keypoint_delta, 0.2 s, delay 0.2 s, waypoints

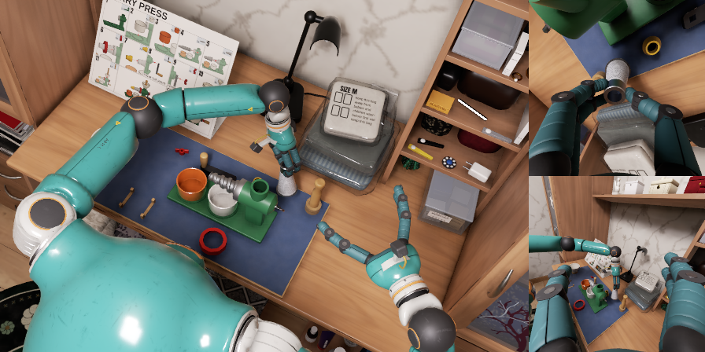R 251 927 527, -37 7 93, 90 -20 38, 126, tips 0 -75 146, 12 74 147, -12 74 147. L 162 1291 864, 22 96 -15, -50 24 83, 19, tips 0 18 144, 12 -19 147, -12 -18 146. Base. Camera 1442, 7 84 54, 100 -8 0

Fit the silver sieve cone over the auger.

R499500500500500500500500500 L329515597598432396594416459t500471484i500526488m500522491 B500500500
